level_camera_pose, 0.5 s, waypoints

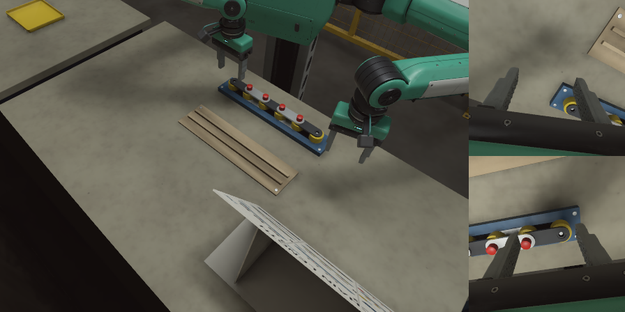R 4 621 788, -1 100 -1, -73 0 68, 70. L 272 599 470, 0 100 1, -90 -1 44, 70. Base. Camera 742, 2 80 60, 100 -2 0
R501655447499600499427500568070 L568650368500600501410499544070 B500500500

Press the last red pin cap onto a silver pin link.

R469649448499600499427500568070 L568650368500600501410499543070
